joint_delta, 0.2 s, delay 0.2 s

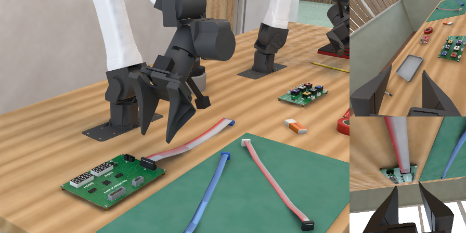R joints -3 -21 138 54 134 73, 251 -397 870, 9 -70 -71, 99 16 -4, 52. L joints -60 10 126 66 24 28, 301 387 931, 71 -59 -37, -68 -45 -58, 75. Camera 808 -1002 1242, -60 70 -38, 75 66 2

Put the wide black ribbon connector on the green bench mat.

R514523508502528582498
